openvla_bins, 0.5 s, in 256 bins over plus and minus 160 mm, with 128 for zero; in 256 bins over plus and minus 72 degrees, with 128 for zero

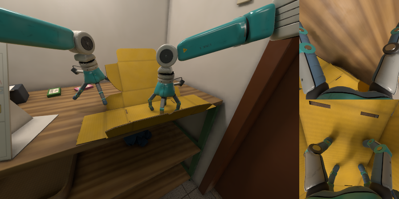R 58 44 428, -1 89 45, -24 44 -87, 89, tips 0 -58 123, 50 0 122, 0 44 123, -47 0 123. L -226 -28 473, 3 75 66, -51 -56 66, 126, tips 0 105 99, 104 0 100, 0 -102 102, -105 0 99. Base. Head -16 28. Camera 1102, 0 -89 -46

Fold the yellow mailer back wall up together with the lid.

127 128 129 128 128 128 172 128 128 128 129 128 128 128 127 128 129 128 128 129 125 124 127 130 130 255 128 128 128 128 128 128 128 128 128 128 128 128 128 128 128 128 128
